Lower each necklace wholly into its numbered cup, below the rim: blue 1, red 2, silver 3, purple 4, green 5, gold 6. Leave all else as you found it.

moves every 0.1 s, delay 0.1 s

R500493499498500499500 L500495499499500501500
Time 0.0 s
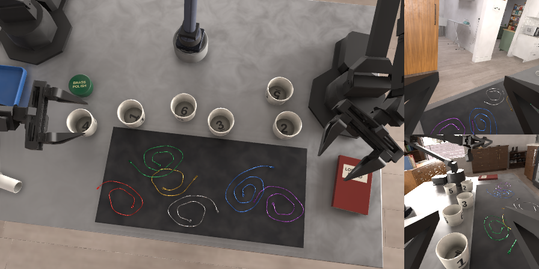C576 R435662299598519506505506400066 L560648269428518433431497573066

L498496498500501500500
L495499496502501498495
L491504493505503494500
L487507490507504491496
L485512487508505487500
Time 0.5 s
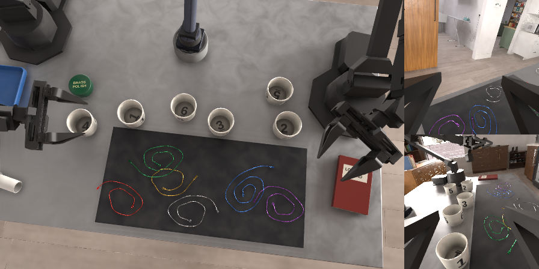C576 R435662299598519506505506400066 L559650268428522434432496573061

L485516485509506485496
L483519484510506483500
L483521484510506482497
L482522484510506481500
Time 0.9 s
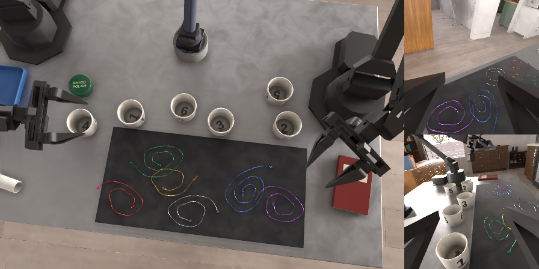C576 R435662299598519506505506400066 L555658265430541442435496576053

L481522484509506481496
L481522483509506480500
L479522484508506480496
L479522483508506480500
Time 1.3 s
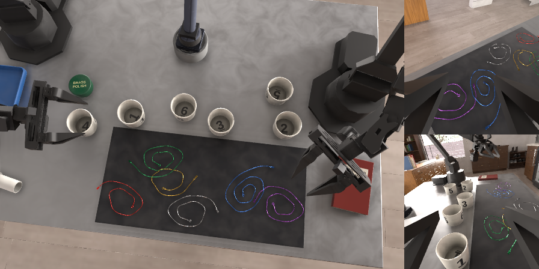C576 R435662299598519506505506400066 L550667261438563454439498579046

L478522482507506480496
L479522481507505480500
L479522481507505479496
L479522482508505479500
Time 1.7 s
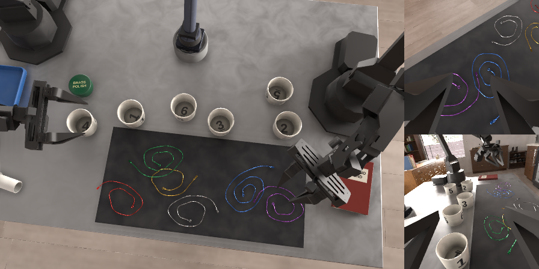C576 R435662299598519506505506400066 L544677257452580465442501582038

L478521482508505479497
L479521483508504480500
L479519482508503482500
L482516484507503485500
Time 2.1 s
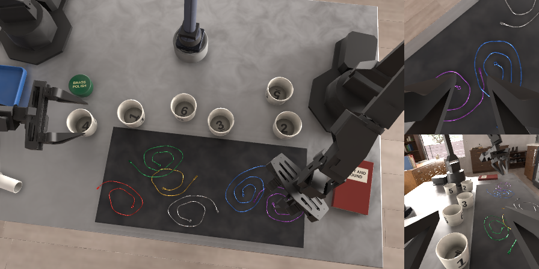C576 R435662299598519506505506400066 L539686253471593477446505584031

L484511486505502488500
L488505489503502492500
hold
hold
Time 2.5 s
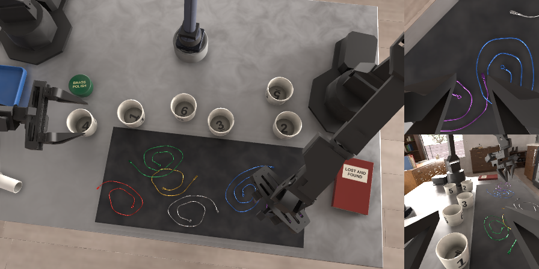C576 R435662299598519506505506400066 L535692249486598485449506586031

L494494495498500501500
L494493496
L494493496498500501494
L492496497
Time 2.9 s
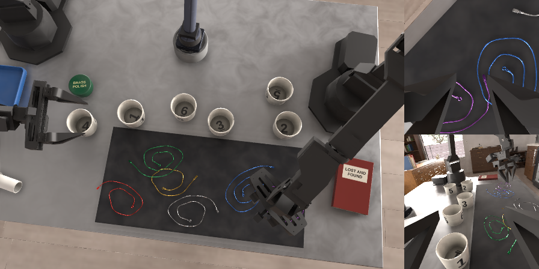C576 R435662299598519506505506400066 L535693249488598486449506586031

L490500498500501499490
L489507499501501497500
L487513499503501496500
L487517499503501496500
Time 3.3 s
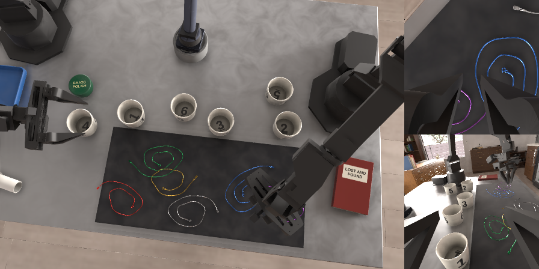C576 R435662299598519506505506400066 L534696249491599488450506586018

L488517497502501497500
L490514497501501498500
L492509497500501499497
L493504497
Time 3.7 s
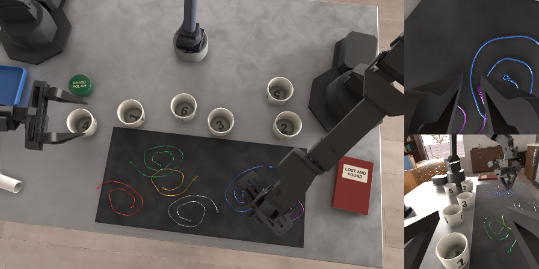C576 R435662299598519506505506400066 L532703250497600493451505587018

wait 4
L494497496
L494498496
L494499496
hold
hold
L494499496498500502485
hold
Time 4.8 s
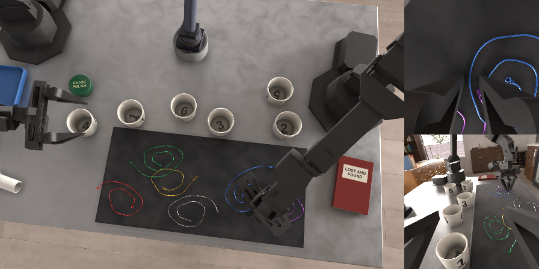C576 R435662299598519506505506400066 L532704250498600493451505587015

hold
hold
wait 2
L497489495498500503500
L498478496497500504500
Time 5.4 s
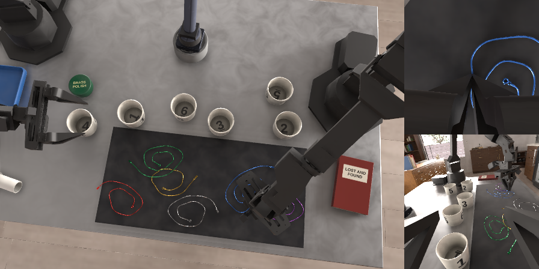C576 R435662299598519506505506400066 L531704250497600493451505587000

L498464496496500505500
L499449496494500507500
L498436495492499509500
L496425494491499511500
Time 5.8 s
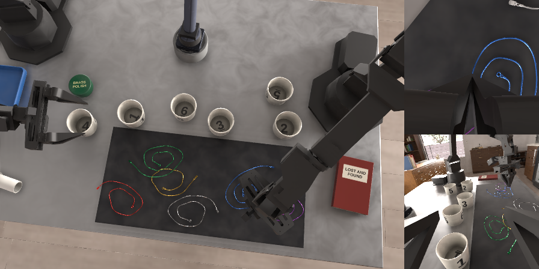C576 R435662299598519506505506400066 L531697250494599491452505587000

L497419495491499512500
L497415495490500513500
L499416495490500513500
L500417495491499513500
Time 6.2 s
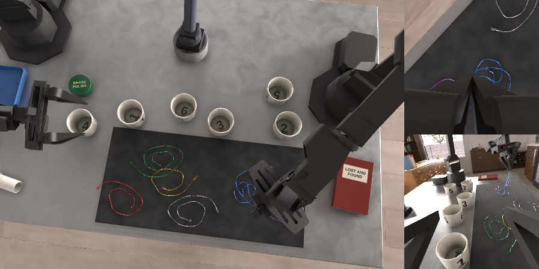C576 R435662299598519506505506400066 L531676250484597484451506587000

L500418496491499512500
L501417497491499512500
L501417500492499511500
L501417502493499510500
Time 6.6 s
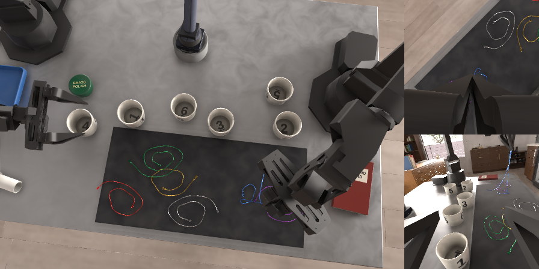C576 R435662299598519506505506400066 L531655250474594478450507586000

L501418507
L501418511496500506500
L502420513497501504500
L501422514498502502500
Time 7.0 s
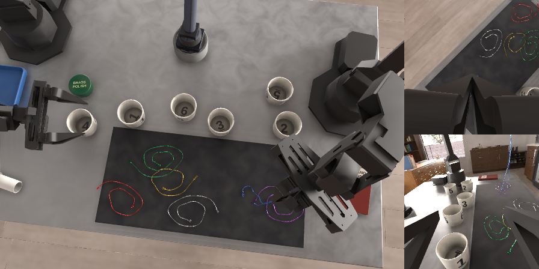C576 R435662299598519506505506400066 L531634251470592475449506586000

L501426513
L500433511
L500445509500501502500
L500456508
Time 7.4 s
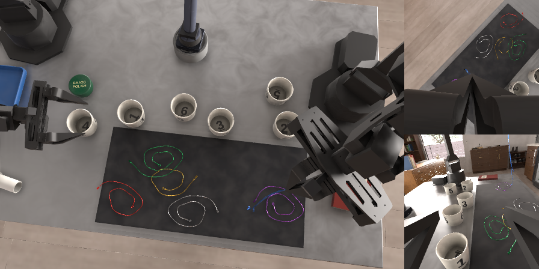C576 R435662299598519506505506400066 L532613255469592475450507586000

L500470506
hold
L499488503
hold
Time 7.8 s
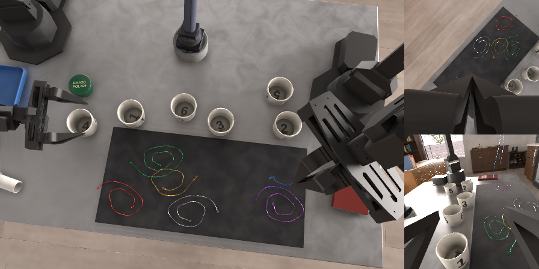C576 R435662299598519506505506400066 L532605256469592476450506587000

hold
hold
hold
hold
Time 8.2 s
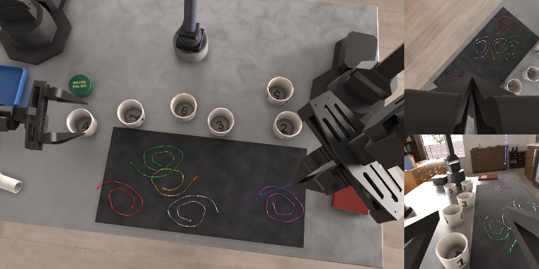C576 R435662299598519506505506400066 L532605256469592476450506587000

hold
hold
hold
hold
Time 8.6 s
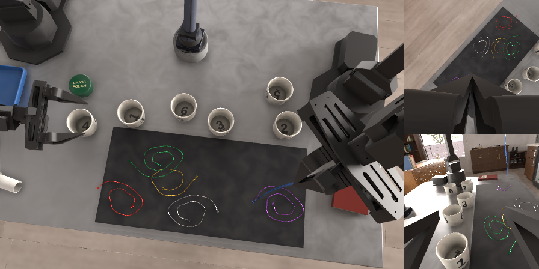C576 R435662299598519506505506400066 L532605256469592476450506587000

hold
hold
hold
hold
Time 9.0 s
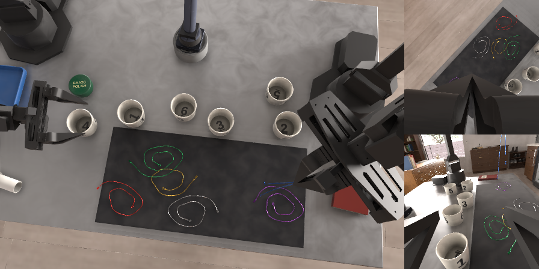C576 R435662299598519506505506400066 L532605256469592476450506587000

hold
hold
hold
hold
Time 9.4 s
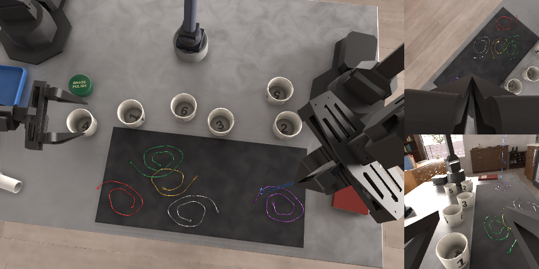C576 R435662299598519506505506400066 L532605256469592476450506587000

hold
hold
hold
hold
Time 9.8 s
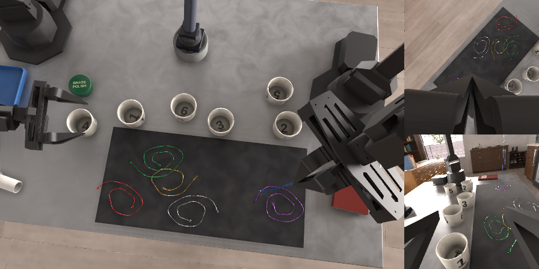C576 R435662299598519506505506400066 L532605256469592476450506587000

hold
hold
hold
L495491505498501502500
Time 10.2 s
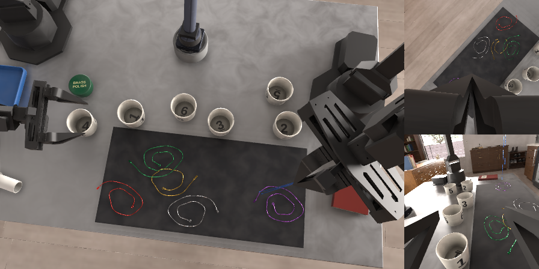C576 R435662299598519506505506400066 L532605256469592476450506587000

L491490507498503503500
L485488511497505504500
L481487514496507505500
L475488517495509507500
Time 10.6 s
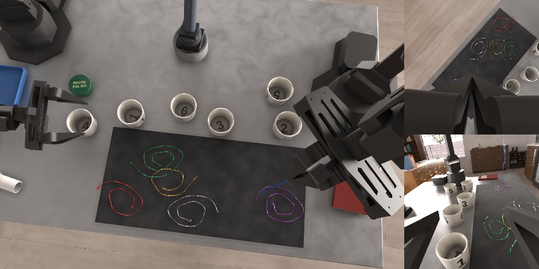C576 R435662299598519506505506400066 L530604258467592477452506588000

L470489521495511507500
L464490526495513508500
L460492530496515508500
L454492535496516510500
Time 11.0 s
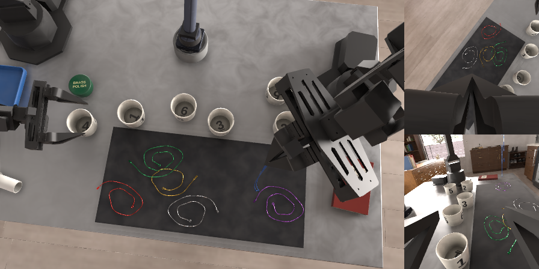C576 R435662299598519506505506400066 L521603263459588477462507592000

L450492538496517511500
L445494540496518512500
L441495542496518513500
L439494543496518514500
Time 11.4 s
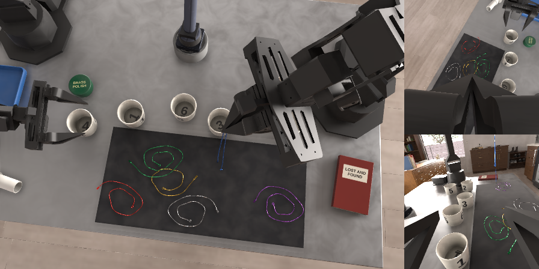C576 R435662299598519506505506400066 L505601275447583482478507597000

L439492545496517515500
L439492545497516515500
L439492544497515516500
L441491543498514516500
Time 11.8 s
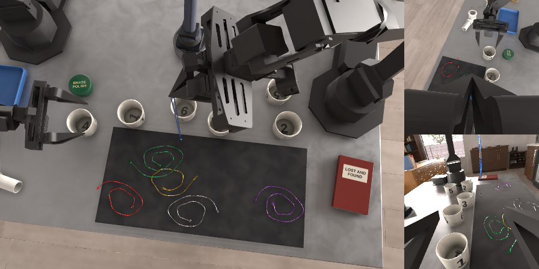C576 R435662299598519506505506400066 L486602288434574491495508600000

L444489543498513516500
L448488542499512515500
L452487540500510514500
L456487537500509513500
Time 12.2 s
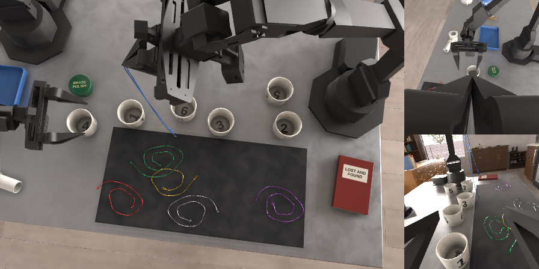C576 R435662299598519506505506400066 L468603300424565500507509599000

L461487532500507512500
L467486527500506511500
L473485523500505510500
L480485518500504508500
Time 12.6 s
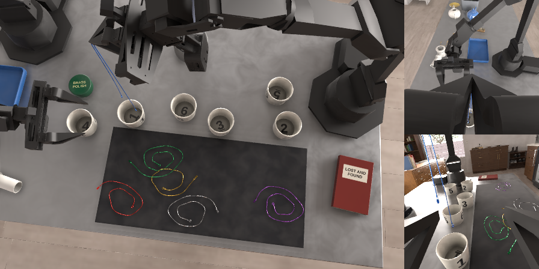C576 R435662299598519506505506400066 L456603310419558506513509599000

L485484514500503507500
L492485510
L496485507
hold
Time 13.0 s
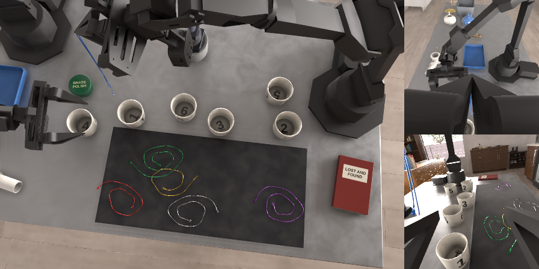C576 R435662299598519506505506400066 L451603313417555508516509598000

L501485504
hold
hold
hold
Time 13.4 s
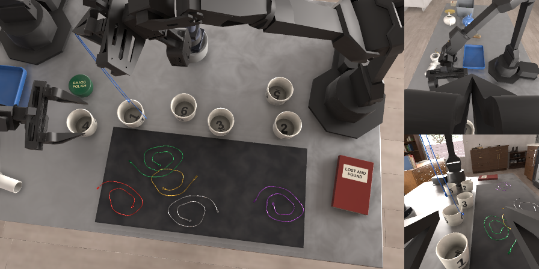C576 R435662299598519506505506400066 L451603313417555508516509598000

hold
hold
hold
hold
